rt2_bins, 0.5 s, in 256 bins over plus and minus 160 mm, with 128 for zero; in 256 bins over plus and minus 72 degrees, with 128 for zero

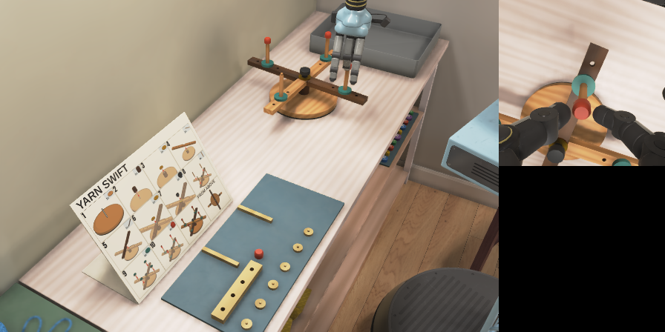R 658 -68 203, 2 -3 -100, -49 87 -4, 24, tips 0 -25 175, 30 95 176, 0 23 178, -30 95 176. Base. Camera -171 1125 1006, 55 -52 -65, -69 -73 -1

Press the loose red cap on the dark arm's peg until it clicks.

0 137 113 136 131 129 129 210 128 128 128 128 148 116 128 129 128 128 150 114 128 128 128
